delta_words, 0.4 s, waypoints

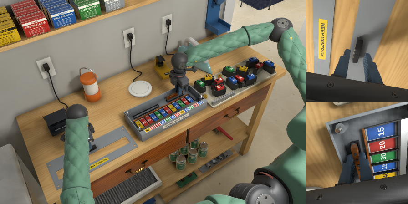R 105 1026 1068, 0 100 0, 53 0 -85, 11. L -331 1013 718, 0 100 0, -53 0 85, 28. Base. Camera 1066, -2 72 70, 100 3 0

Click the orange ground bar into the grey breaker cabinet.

R right 1 away 1 tipaway 0 close 11 L right 0 tipaway 0 B500500500
